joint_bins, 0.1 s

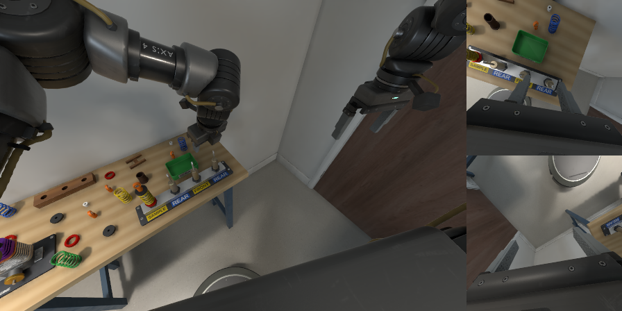R joints -10 137 18 126 -61 37 148, 374 -417 304, 0 0 -100, 0 100 0, 110. L joints 120 -14 -117 90 -72 12 40, 537 -15 192, 35 20 -92, 50 -87 0, 54. Torso joints 740. Base. Camera 126 -20 583, 64 -15 -75, -23 -97 0

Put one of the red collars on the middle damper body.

128 127 128 128 128 127 128 255 132 136 122 141 131 133 148 124 129 128 128 128
